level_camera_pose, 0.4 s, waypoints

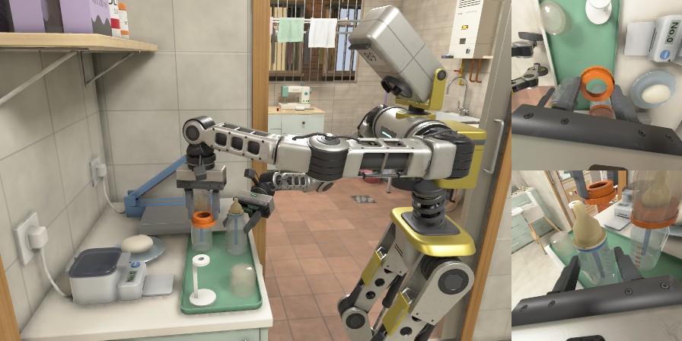R -48 445 882, -48 33 -82, -86 0 50, 57. L -126 372 800, 0 100 -1, -99 0 11, 51. Camera 529, 0 31 95, 100 -1 0
R488611470452533418414500550057 L468593450500600499401500511051

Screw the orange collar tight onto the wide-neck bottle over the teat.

R488611470452533418414500550051 L480581462501600500406501466042
